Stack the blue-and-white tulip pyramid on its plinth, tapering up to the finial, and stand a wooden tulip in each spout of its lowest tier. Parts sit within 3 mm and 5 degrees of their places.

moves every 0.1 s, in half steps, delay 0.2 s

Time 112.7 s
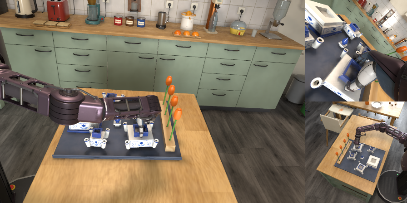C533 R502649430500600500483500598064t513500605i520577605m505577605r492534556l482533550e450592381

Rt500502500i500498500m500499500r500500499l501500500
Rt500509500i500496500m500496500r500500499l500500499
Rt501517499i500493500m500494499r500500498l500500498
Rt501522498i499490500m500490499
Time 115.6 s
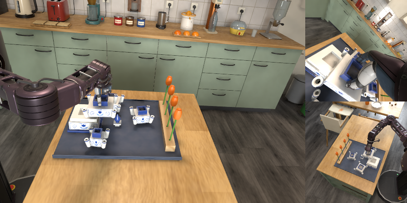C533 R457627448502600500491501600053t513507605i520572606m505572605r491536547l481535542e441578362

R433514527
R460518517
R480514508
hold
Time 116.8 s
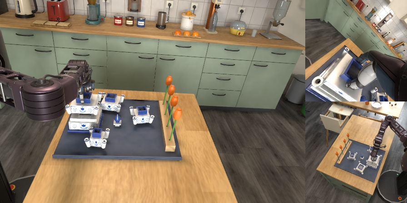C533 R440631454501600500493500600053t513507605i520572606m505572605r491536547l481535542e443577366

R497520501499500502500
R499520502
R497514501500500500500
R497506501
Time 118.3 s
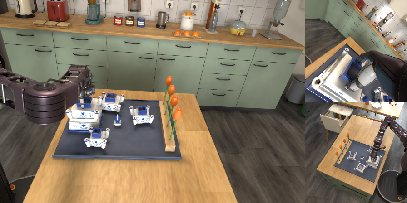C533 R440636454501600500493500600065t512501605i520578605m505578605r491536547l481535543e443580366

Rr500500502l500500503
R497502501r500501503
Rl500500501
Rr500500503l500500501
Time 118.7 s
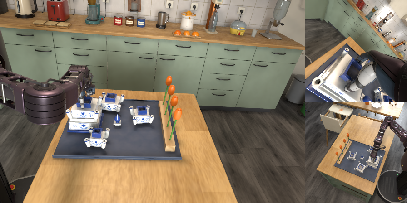C533 R440636454501600500493500600068t512499605i520580605m505580605r492534552l482533548e443580366

Rl500500501
hold
Rl501500501
R499486502
R499464502
R505450510t500502500i500499500m500499500l500499501
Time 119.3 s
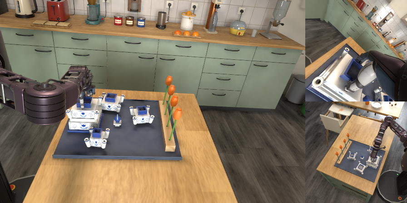C533 R440636454501600500493500600068t512499605i520580605m505580605r492534555l482534549e443580366

R514452526500502500500t500510501i500495501m500495500r500500499l500499499e510470520
R531466549500506500500t500503500i500498500m500498500r500500501l500499500
R550484573500510500500t500511500i500494500m500494499r500500499l500500499
R560504588500510500500t500500499i500501500m500499500r500500501l500500501
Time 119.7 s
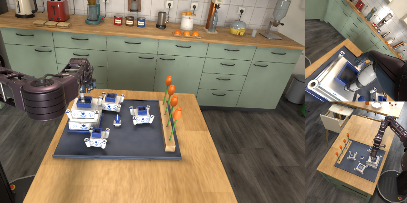C533 R441628456501600500493500600064t513502605i520578606m505578605r492534555l482533550e444576367

R563520591500510500500t500496499m500502500
R558534587500510500500
R557544584501512498500t500495500i500501499m500502500e523518585
R549550571501510498500
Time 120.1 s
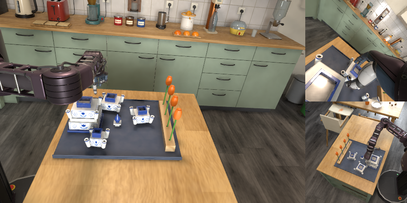C533 R452628471500600500500500600058t513506605i520577606m505576605r492534555l482533550e450575382

R536556553
R522548533501504498500
R509528516
R501510504
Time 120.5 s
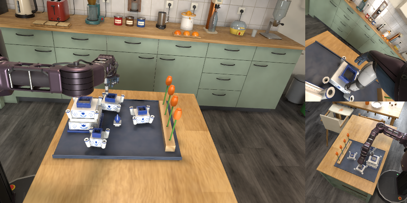C533 R462637485499600499506501600064t512501605i520577605m505578605r492534556l482533550e454580398

hold
hold
R501520503500502500500
R502540505t500504500i500495500m500495500
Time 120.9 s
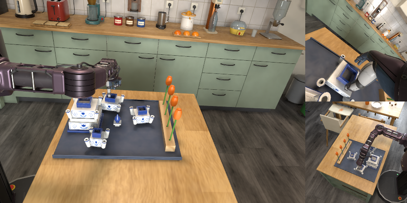C533 R463641487500600500507500600064t512501605i520578605m505578605r492534556l482533550e454582400

R501548504
R499536502t500504500
R497522501t500504500i500497500
Rt500510500i500495501m500496500r500500498l501501498
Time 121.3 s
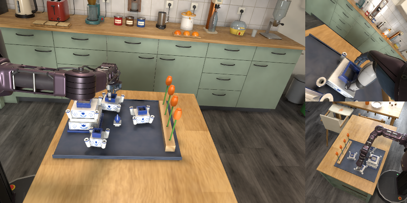C533 R464647488500600500508500600058t513503605i520574605m505574605r492534556l482533550e454586401

Rt500501500i500500501m500500501r500500499l501500500
Rt500499500i500495500m500495500
Ri500497500m500495500r500500501l500500501
hold
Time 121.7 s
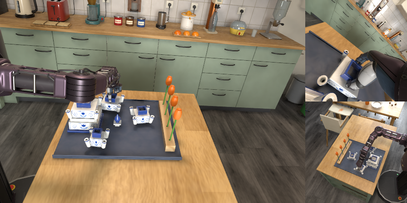C533 R464649488500600500508500600052t512506605i520570606m505571605r492534555l482533549e454587401

Ri500495500m500495500
Rm500495500
Rm500495500
Ri500495500m501500500
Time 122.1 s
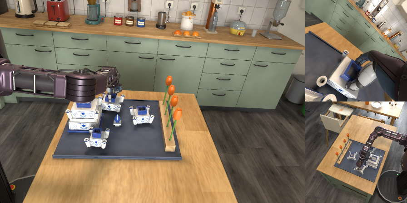C533 R464649488500600500508500600051t512504605i520568606m505566605r492534555l482533550e454587402

Ri500494500m500501500
Ri500497500
Rt501509500i499496499m500495499r500500499l500500499
Rt501518499i499492498m500491498r500500497l500500498
Rt501525497i499488497m500488497
Rl501500498
R498496499t501524497i499487498m499488497r500500498l501500498
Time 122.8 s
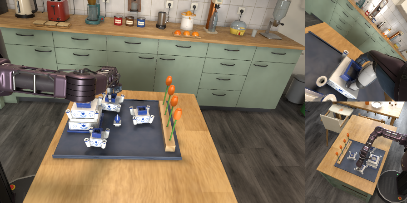C533 R464649488500600500508500600046t513505605i520564605m505564605r492534554l482533549e454587401

R496488499r500500498
R497470501r500500498l500500498e501478498
R497456503e501472496
R497462503r500500498l500500498e498476499
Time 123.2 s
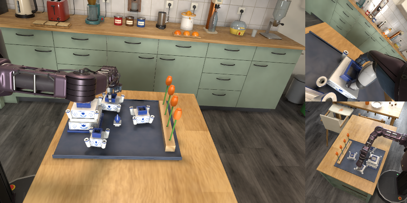C533 R464649488500600500508500600045t512506605i520563606m505563605r492534551l483533547e454587401

R497476501
hold
Rr500501498l500501499
hold
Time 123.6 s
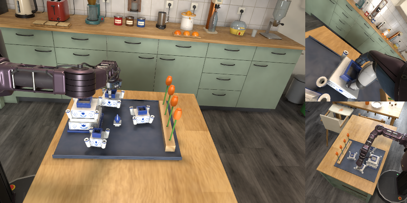C533 R464643488500600500508500600045t512506605i520563606m505563605r492534549l482533545e454583401

hold
R491460495
R487422489
R485398484500498500500
R480402478500496500500r499501499l500501499
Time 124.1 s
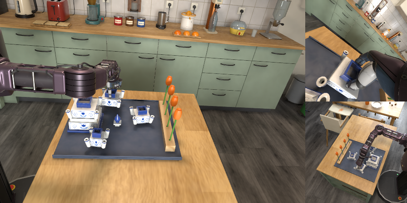C533 R464641487500600500508500600045t512506605i520563606m505563605r492535548l482534544e454582400

R469410463500494500500e487454453
R458422446499494502500e483460441
R445434429499492502500e477468423
R436450417501490503500e471480415
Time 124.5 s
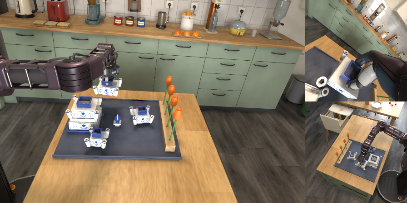C533 R460622483500600500506500600045t512506605i520563606m505563605r491535547l482535543e452573393

R430470411501490503500e465492409
R430486411499490502500
R444504426499490504500
R459516449
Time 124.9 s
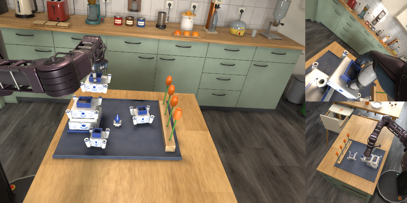C533 R449612467499600501500499600045t512506605i520563606m505563605r491535547l482535543e447568377

R479518475499496502500
R490512492
hold
hold
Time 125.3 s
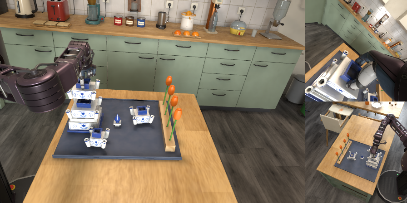C533 R441614455498600501495499600045t512506605i520563606m505563605r491535547l482535543e442571366

hold
R497502501
R497506501498498499500
R497512501
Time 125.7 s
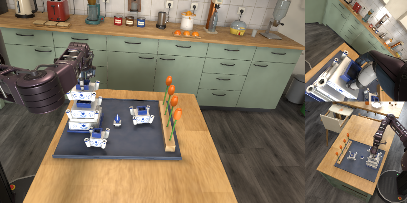C533 R441615455498600501495499600045t512506605i520563606m505563605r491535547l482535543e442572366

R497516501
R497520501
R497520501
R497514501
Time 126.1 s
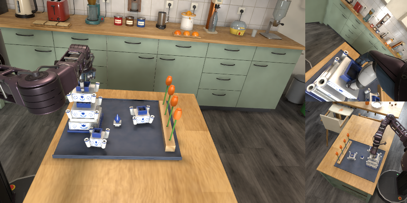C533 R441618455498600500494500600045t512506605i520563606m505563605r491535547l482535543e442573366

R497508501
hold
hold
Rt502519498i499491498m500491498r500501500
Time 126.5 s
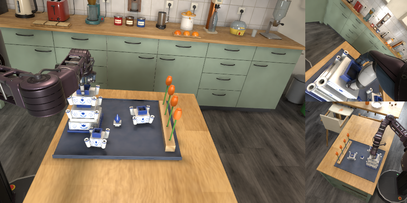C533 R441621455498600500494500600045t512506605i520563606m505563605r491535547l482535543e443574366

Rt501506500i500497499m500497499r500501500
R497498501t500499500i500501500m500501500r500499500
Rt500497500i500503500m500503500r500499500
Rt500495500i500505500m500505500
Rt500493500i500514500m500513500r500499503l500499503
Rt500497500i500510500m500510500
Rt500503500m500506500r500499506l501498505
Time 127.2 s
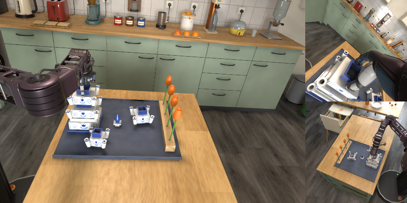C533 R441621455498600500494500600054t512501605i520567606m505568605r491535547l482535543e443574366

R497488501l500500503
R497466501
R508452503500506500500t501500500m500499500r500500503l500500503
R521454506500516500500t501506500i500497500m500496499r500500501l501499502e496474501
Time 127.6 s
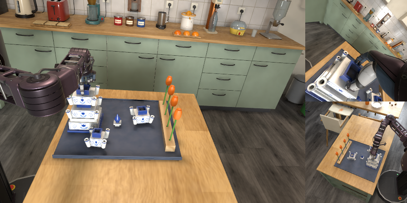C533 R441619455498600500494500600061t512502605i520576606m505576605r491534553l482534548e443574366

R538470507500526500500t500503500m500498500r500500502
R550490509500534500500t500508500i500496500m500496500r500501500
R558508510498538499500t500499500i500499500m500501501r500500501
R560520511499538497500m500501500
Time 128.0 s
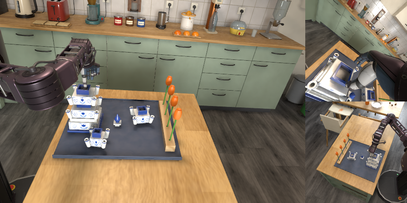C533 R446612456498600500506500600055t513506605i520574606m505573605r491534555l482533550e442570366

R558526510499538497500t500497500i500501500
R558528510501540498500
R558528510501540498500
R560528511501540498500e513504524
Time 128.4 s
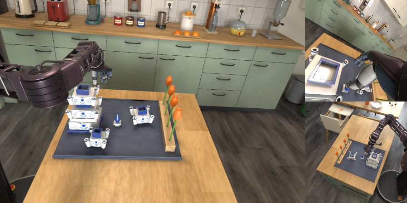C533 R458616458499600500532500595056t513505605i520573606m505574605r492534556l482533550e444570369

R558528510498538499500e514502526
R558530510498540499500e514504526
R558530510499540497500e514508531
R558528510501540498500
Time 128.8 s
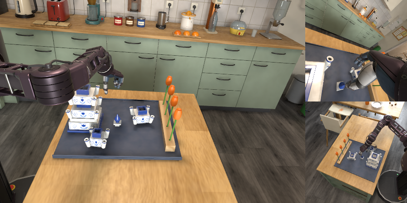C533 R470621460499600500556501583056t513505605i520573606m505574605r492534556l482533550e446571373

R558528510501538498500
R558528510499538497500
R558528510499538497500
R558530510499540497500
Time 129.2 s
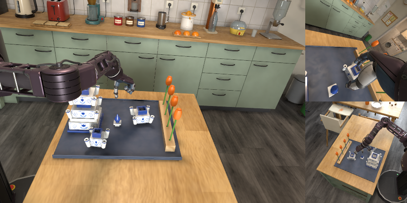C533 R482627462499600500576500565056t513505605i520573606m505574605r492534556l482533550e449573380

R558528510501540498500
R558528510499540497500
R554532509499536497500e510512548
R542540507499530497500
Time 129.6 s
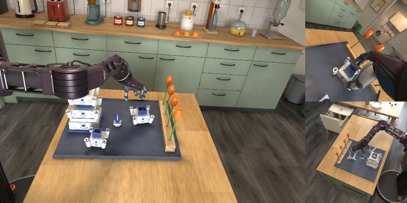C533 R494633464499600500591500542056t513505605i520573606m505574605r492534556l482533550e452576389

R528538506500520500500
R512524502
R501510503
hold
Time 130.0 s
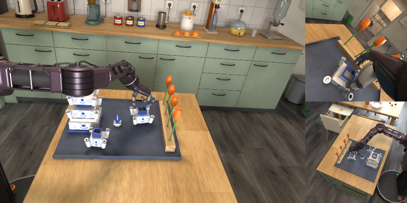C533 R502640465499600500597501525056t513505605i520573606m505574605r492534556l482533550e454580397

hold
R497498501
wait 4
R498496499
hold
hold
